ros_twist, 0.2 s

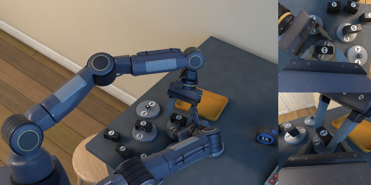R 587 246 888, -24 82 -52, 96 28 0, 89. L 585 258 923, -36 -35 -87, -70 71 1, 72. Camera 357 -824 2162, 7 71 -70, 97 -20 -11

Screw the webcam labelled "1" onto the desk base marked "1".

right_twist: {linear: {x: 0.001, y: 0.001, z: 0.000}, angular: {x: 0.00, y: 0.00, z: 0.00}}
right_gripper: {position: 0.104}
left_twist: {linear: {x: -0.003, y: -0.001, z: 0.000}, angular: {x: -0.03, y: 0.00, z: -0.02}}
left_gripper: {position: 0.072}
